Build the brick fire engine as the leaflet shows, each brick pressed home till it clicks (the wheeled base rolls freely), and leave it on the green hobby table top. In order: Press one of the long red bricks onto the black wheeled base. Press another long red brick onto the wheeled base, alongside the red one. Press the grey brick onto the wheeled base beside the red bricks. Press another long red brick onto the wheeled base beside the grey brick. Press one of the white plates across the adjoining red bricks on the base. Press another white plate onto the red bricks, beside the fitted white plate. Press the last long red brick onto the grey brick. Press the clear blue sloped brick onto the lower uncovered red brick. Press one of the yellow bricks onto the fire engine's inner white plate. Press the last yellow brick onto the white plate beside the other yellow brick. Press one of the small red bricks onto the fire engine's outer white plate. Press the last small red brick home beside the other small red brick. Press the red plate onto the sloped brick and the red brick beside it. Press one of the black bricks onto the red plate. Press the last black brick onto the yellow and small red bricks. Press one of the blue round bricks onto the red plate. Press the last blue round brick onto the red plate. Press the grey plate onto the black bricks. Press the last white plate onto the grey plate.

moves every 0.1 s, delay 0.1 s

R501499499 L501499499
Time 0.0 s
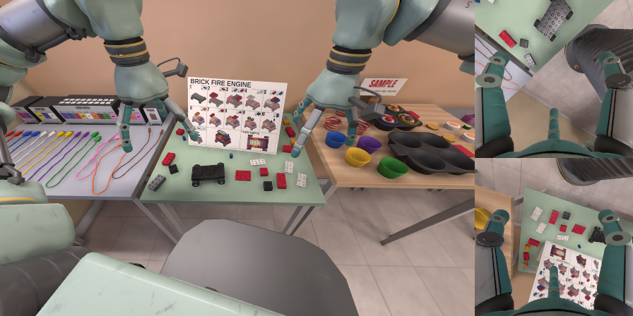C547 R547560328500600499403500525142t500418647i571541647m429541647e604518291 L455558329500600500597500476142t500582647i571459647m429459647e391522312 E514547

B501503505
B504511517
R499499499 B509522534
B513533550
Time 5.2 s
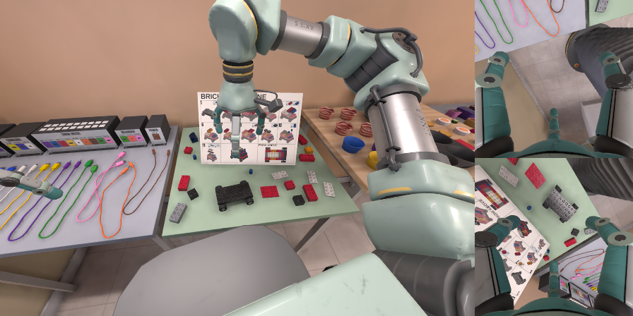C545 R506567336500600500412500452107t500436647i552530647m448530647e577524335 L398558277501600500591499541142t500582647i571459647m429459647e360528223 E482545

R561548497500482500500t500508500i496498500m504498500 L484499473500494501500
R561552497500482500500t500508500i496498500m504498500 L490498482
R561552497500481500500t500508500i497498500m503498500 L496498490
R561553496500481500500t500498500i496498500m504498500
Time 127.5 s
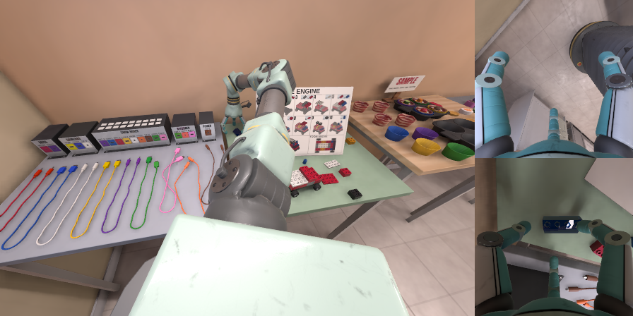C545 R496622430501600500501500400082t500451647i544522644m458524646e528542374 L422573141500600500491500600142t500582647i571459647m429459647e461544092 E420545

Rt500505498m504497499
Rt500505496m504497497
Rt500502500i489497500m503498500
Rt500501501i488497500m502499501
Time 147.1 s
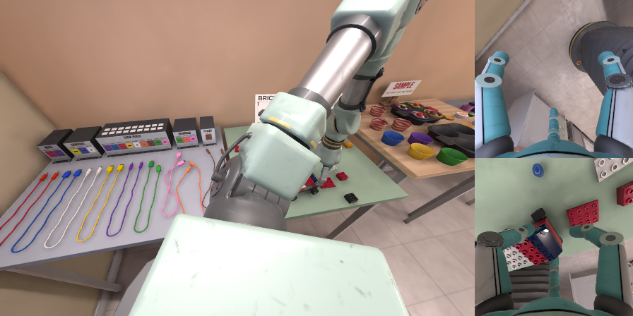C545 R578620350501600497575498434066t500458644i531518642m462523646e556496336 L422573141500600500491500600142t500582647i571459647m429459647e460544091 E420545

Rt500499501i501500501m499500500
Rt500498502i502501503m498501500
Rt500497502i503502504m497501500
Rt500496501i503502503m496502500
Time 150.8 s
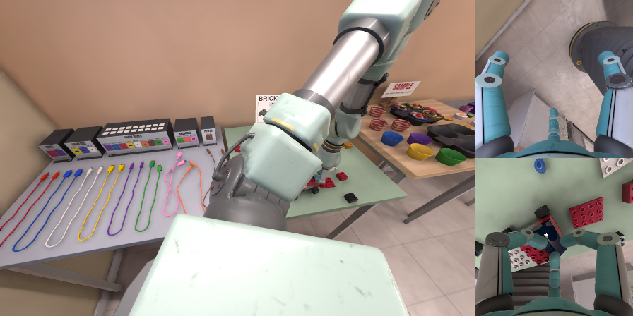C545 R577622350500600500574501433020t500481624i515509628m486510624e560497335 L422573141500600500491500600142t500582647i571459647m429459647e461544092 E420545

Rt500497507i502501502m496501507
Rt500496508i504502503m494502508
Rt500495508m493503508
Ri504502502
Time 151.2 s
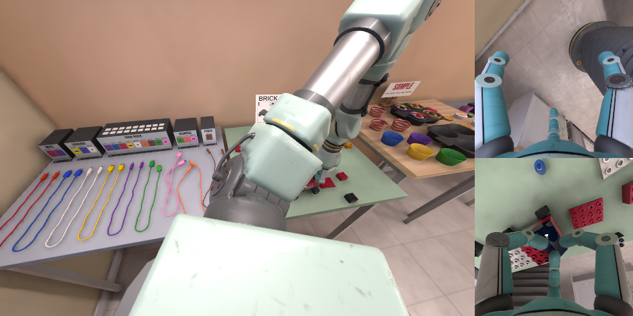C545 R577622350499600501574501433020t500481624i517510631m487509624e560497335 L422573141500600500491500600142t500582647i571459647m429459647e461544092 E420545

Rm492503508
R499514500t500494508
R499508500i502501500m492504508
R499502500
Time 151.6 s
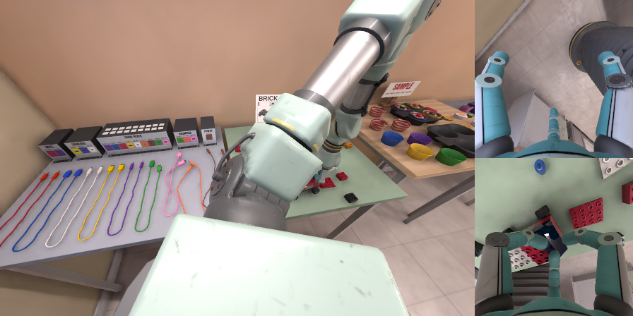C545 R577622350499600501575501433022t500481625i520511632m487508624e560497335 L422573141500600500491500600142t500582647i571459647m429459647e461544092 E420545

R500500500
R500499500m492504506
R500495500t500494505i501501501m493504505
R499491500t500493504i502502501m493504504
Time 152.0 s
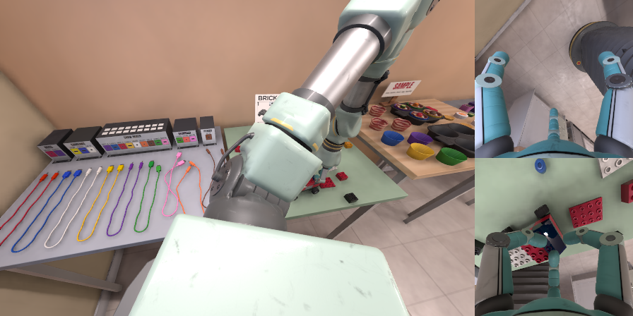C545 R576620349500600500575500434027t500479629i521512632m483510629e558495334 L422573141500600500491500600142t500582647i571459647m429459647e460544091 E420545

R500487501t500492503i505503501m492505503
R501485501
hold
R501494500
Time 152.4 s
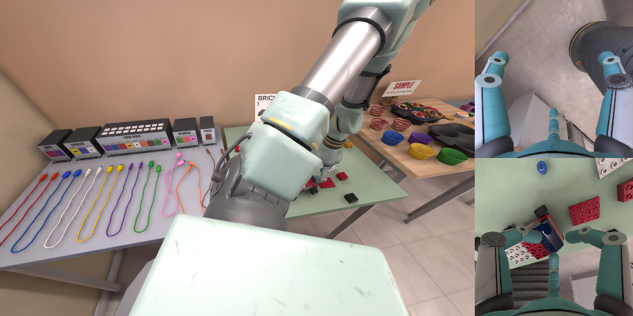C545 R576616349500600500575500434043t500471633i525515633m475515632e556492332 L422573141500600500491500600142t500582647i571459647m429459647e460544091 E420545

R501499500501500501500
R501501501
R501502500
hold
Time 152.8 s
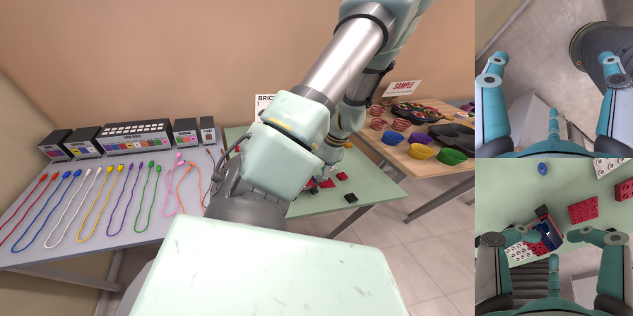C545 R576616349499600501575501434044t500470633i526515633m474515632e557492331 L422573141500600500491500600142t500582647i571459647m429459647e460544091 E420545

hold
R500500500
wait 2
R500498500 L501498500
R500494500e497495503 L501493500e500494500
R501487500e497488503 L500487500e500487500
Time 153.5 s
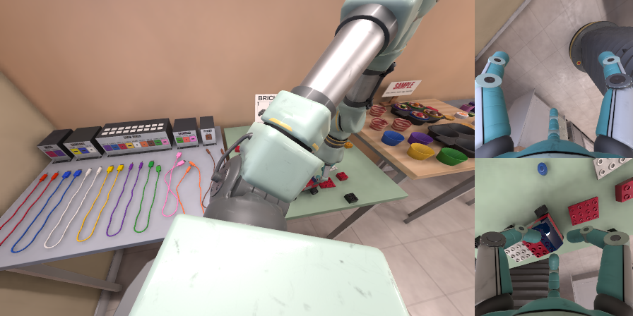C545 R576616349499600501575501434044t500470633i526515633m474515632e557492331 L422573141500600500491500600142t500582647i571459647m429459647e460544091 E420545

R501479500e498480503 L500479500e500479500
R501473501e499474500 L500473500e500474500
R501469500e498470499 L501468500e499472501
R500468500e498470498 L501468500e499471501
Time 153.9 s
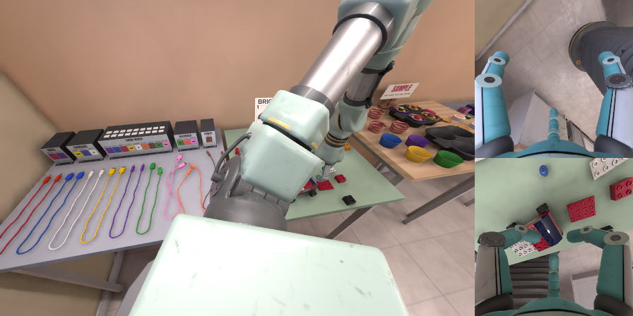C545 R576615349499600501575501434044t500470633i526515633m474515632e556491332 L422572141500600500491500600142t500582647i571459647m429459647e460542091 E420545

R500470500e499471499 L500470500e499473500
R500472500e500473500 L500472500e500473500
R500473500e501474500 L500472500e500473500
R501473500e500474500 L501472500e500473500
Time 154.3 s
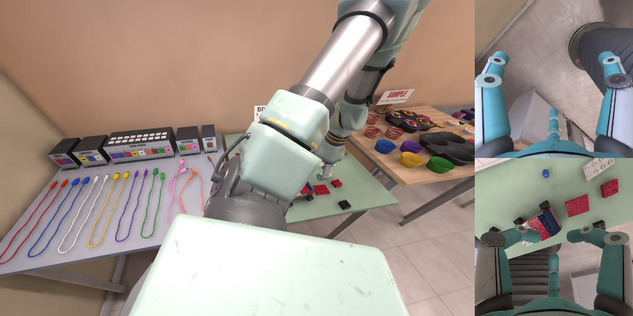C545 R576614349499600501575501434044t500470633i526515633m474515632e555490332 L422571141500600500491500600142t500582647i571459647m429459647e460542091 E420545

R501474500e501475500 L501473500e500474500
R501474500e501475501 L501474500e500475500
R500474500e501474501 L501474500e501474500
R500473500e501473501 L501473500e501473500
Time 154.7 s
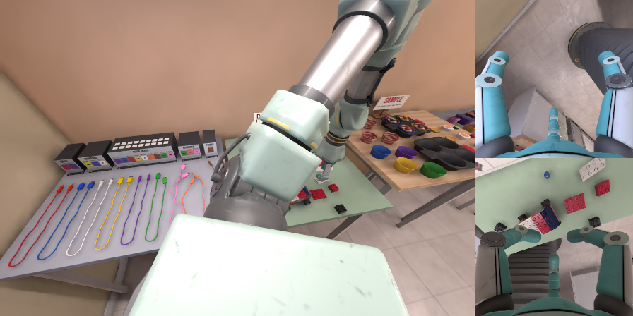C545 R576614349499600501575501434044t500470633i526515633m474515632e555490331 L422571141500600500491500600142t500582647i571459647m429459647e460542091 E420545

R500473500e501473501 L501472500e501472500
R501471500e500472500 L500471500e500472500
R501472500e500473500 L500471500e500472500
R501474500e501475501 L500474500e501474500
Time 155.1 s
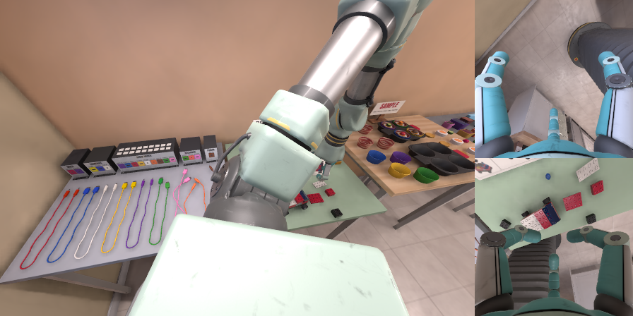C545 R576615349499600501575501434044t500470633i526515633m474515632e555490332 L422571141500600500491500600142t500582647i571459647m429459647e460542091 E420545

R500480500e504478503 L501479500e502476499
R500487500e504485503 L501486500e502483499
Re503493502
hold
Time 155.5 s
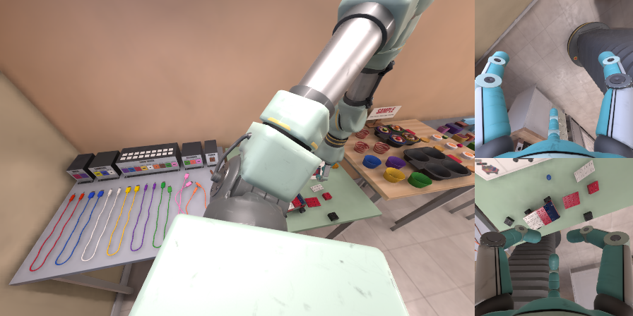C545 R576617349499600501575501434044t500470633i526515633m474515632e557493332 L422573141500600500491500600142t500582647i571459647m429459647e461544091 E420545

hold
hold
hold
hold
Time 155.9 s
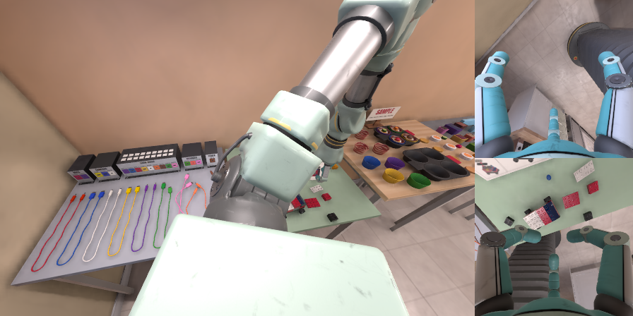C545 R576617349499600501575501434044t500470633i526515633m474515632e557493332 L422573141500600500491500600142t500582647i571459647m429459647e460544091 E420545

B499500500
B494499502
B487497505
R503499500 B479494508
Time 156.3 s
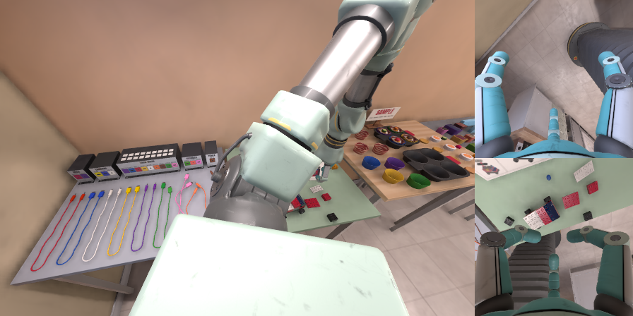C545 R577616349500600501575501434044t500470633i526515633m474515632e558493332 L422573141500600500491500600142t500582647i571459647m429459647e462544091 E420545

B471492510
B464490512
B457489515
B451487518
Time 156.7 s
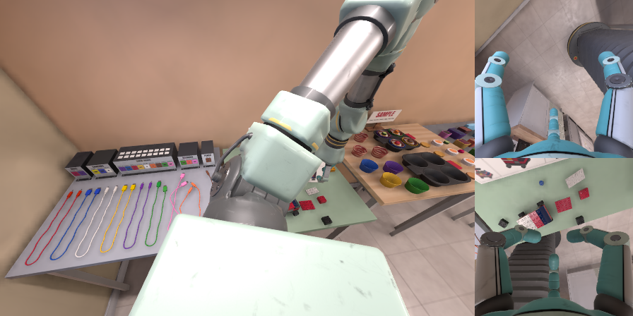C545 R577616349499600501575501434044t500470633i526515633m474515632e558493332 L423573141500600500491500600142t500582647i571459647m429459647e461544091 E420545

B445486520
B441484521
B437483522
B433482524
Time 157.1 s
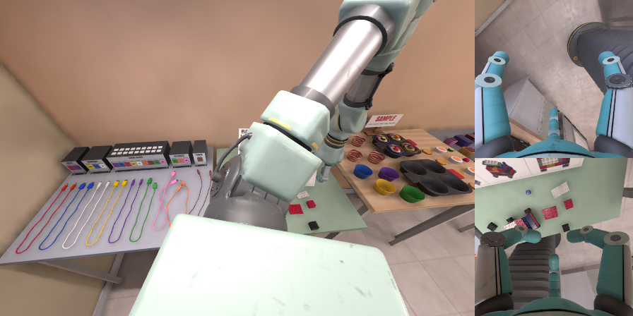C545 R577616349499600501575501434044t500470633i526515633m474515632e557493333 L422573141500600500491500600142t500582647i571459647m429459647e461544091 E420545

B430481525
B428480526
B427480526
B427480526
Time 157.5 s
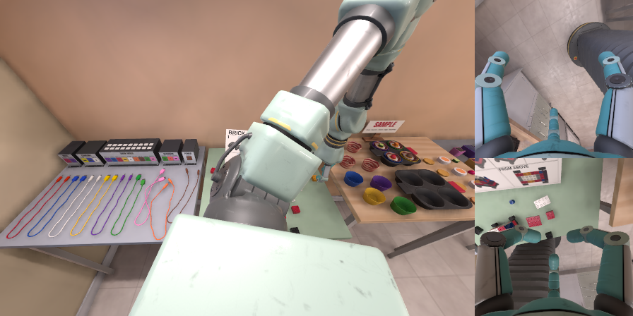C545 R576616349499600501575501434044t500470633i526515633m474515632e557493332 L422573141500600500491500600142t500582647i571459647m429459647e460544091 E420545

B427480526
B429480526
B431481525
B434482523
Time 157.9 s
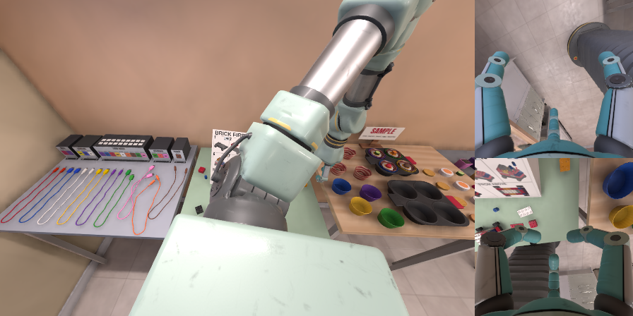C545 R576617349499600501575501434044t500470633i526515633m474515632e556493332 L422573141500600500491500600142t500582647i571459647m429459647e460544091 E420545

R499499501 B437484522
B442485521
B448486519
B454487517
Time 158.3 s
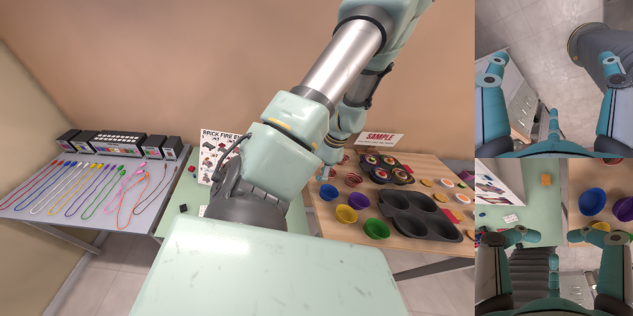C545 R576617349499600501575501434044t500470633i526515633m474515632e555493333 L422573141500600500491500600142t500582647i571459647m429459647e459544091 E420545

B460489514
B466491512
B473493509
B481496507
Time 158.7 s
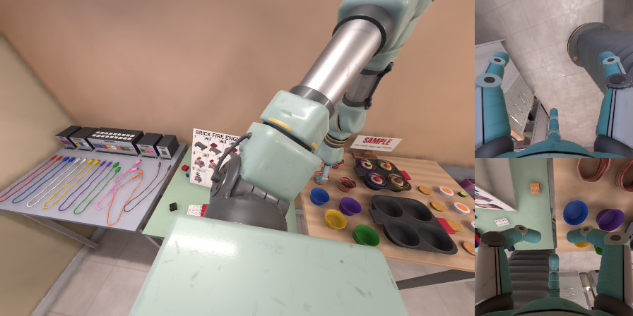C545 R576617349499600501575501434044t500470633i526515633m474515632e555493332 L422572141500600500491500600142t500582647i571459647m429459647e459544091 E420545

B489498504
hold
hold
hold
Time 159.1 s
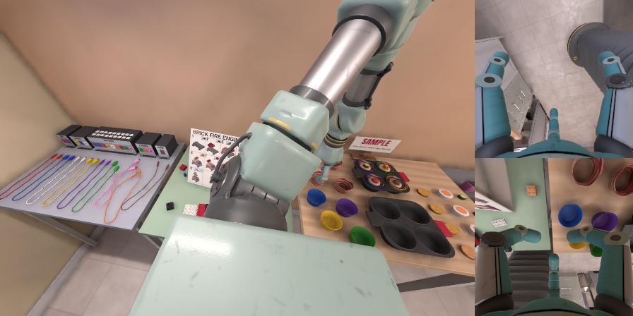C545 R576617349499600501575501434044t500470633i526515633m474515632e556493333 L422573141500600500491500600142t500582647i571459647m429459647e459544091 E420545

hold
hold
hold
hold
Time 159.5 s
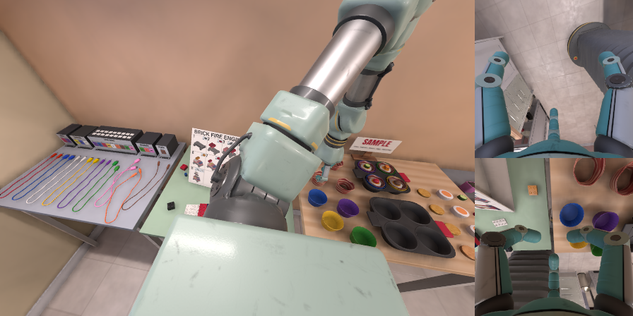C545 R576616349499600501575501434044t500470633i526515633m474515632e557493332 L422573141500600500491500600142t500582647i571459647m429459647e460544091 E420545

hold
hold
hold
R499501505
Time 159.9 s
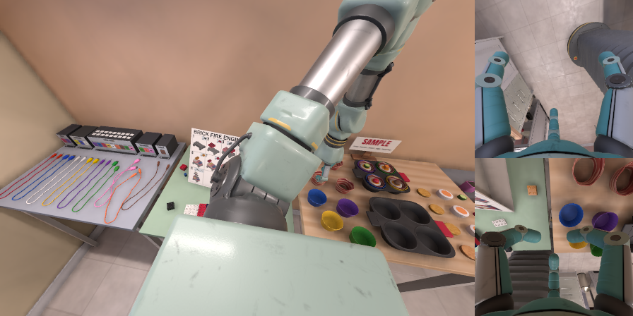C545 R576616349499600501575501434044t500470633i526515633m474515632e557493332 L422573141500600500491500600142t500582647i571459647m429459647e460544091 E420545

R498503511500499500500
R496510522500497500500
R495517532500496500500
R492528544500495500500
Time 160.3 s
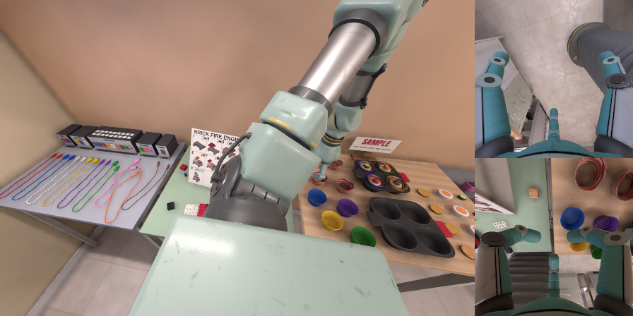C545 R575619355499600501576501435044t500470633i526515633m474515632e556496337 L422573141500600500491500600142t500582647i571459647m429459647e460544091 E420545

R491537551500495500500
R489545555500494500500
R489549555500494500500
R489551555500494499500
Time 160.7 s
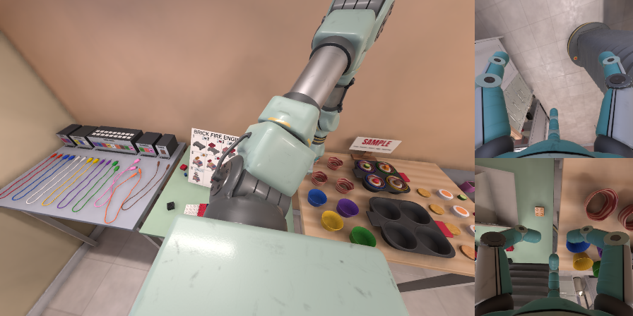C545 R572633372499600500580501441044t500470633i526515633m474515632e553510351 L422573141500600500491500600142t500582647i571459647m429459647e460544091 E420545

R490552554500494499500
R490552554501493499500
R489549552501494500500
R490537540501495501500e498548514
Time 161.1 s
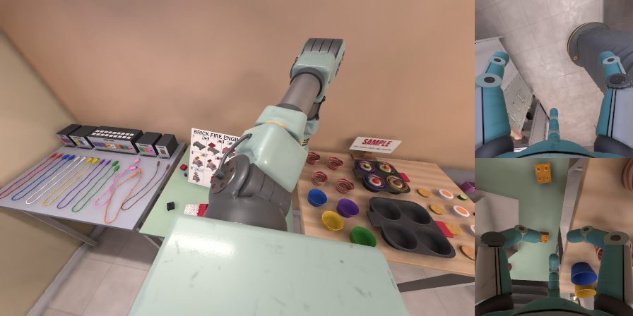C545 R568651390500600499585500447044t500470633i526515633m474515632e549531362 L422573141500600500491500600142t500582647i571459647m429459647e460544091 E420545

R493524527501497500500e515534499
R497514517501498500500e530524486
R500511512501498499500e533523482
R501510512e528526484
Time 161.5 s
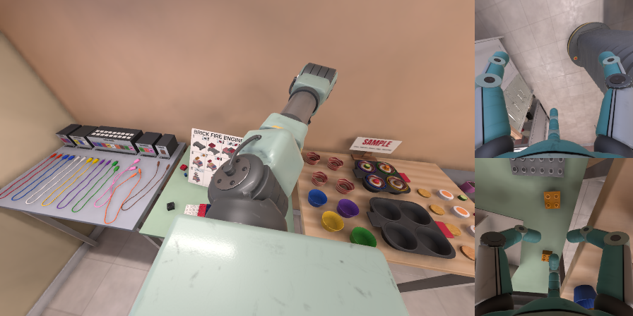C545 R566659398499600500586501449044t500470633i526515633m474515632e555542361 L422573141500600500491500600142t500582647i571459647m429459647e461544090 E420545

R501510512e521527488
R500511512500499499500e515526490
R498511512500498499500e511527493 Le500499500
R498515516e509537492
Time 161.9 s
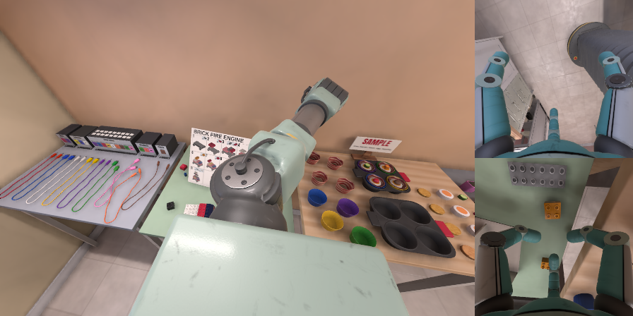C545 R566662403500600500587500451044t500470633i526515633m474515632e561551357 L422572141500600500491500600142t500582647i571459647m429459647e460544091 E420545

R497521521501497500500e506551492
R498522519e502551493
R499518512e500540494
R499510505e500523496
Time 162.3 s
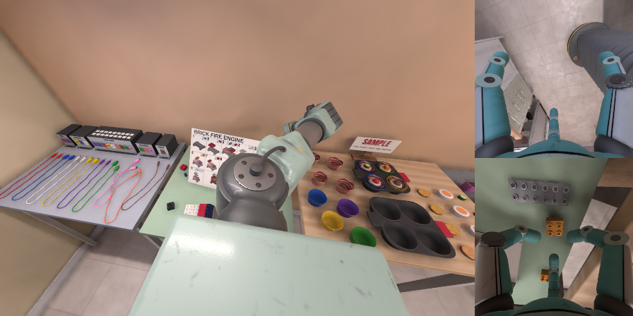C545 R565670409499600500588501453044t500470633i526515633m474515632e563566354 L422573141500600500491500600142t500582647i571459647m429459647e460544091 E420545

R500504501e501512497
Re501506499
R500499500
hold
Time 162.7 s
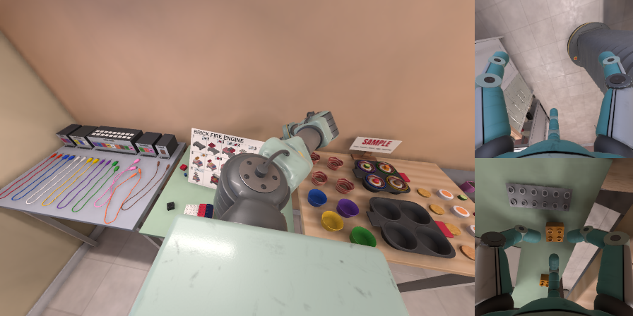C545 R565671409500600500588500453044t500470633i526515633m474515632e563570353 L422573141500600500491500600142t500582647i571459647m429459647e460544091 E420545

R500499500500500500500
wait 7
R500498499
hold
hold
